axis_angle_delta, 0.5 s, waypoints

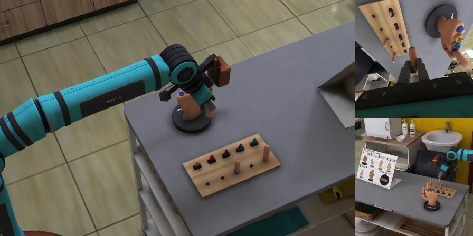R 695 232 212, 39 14 -91, -36 93 -1, 18. Camera 502 -905 1480, 6 65 -75, 99 -13 -4

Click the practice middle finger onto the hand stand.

position: -2.1 12.3 3.9; rotation: 0.05 0.03 1.00 2.4; gripper: 0.0
